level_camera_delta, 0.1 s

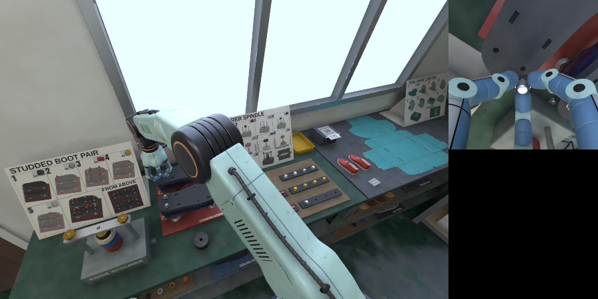R -259 596 490, 0 100 0, 47 0 -88, 12, tips 0 -14 146, 12 7 146, -13 7 146. Base. Camera 767, 0 68 73, 100 0 0

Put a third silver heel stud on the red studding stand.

R501512502500500500488t500504498i494498497m507496496 B500500500
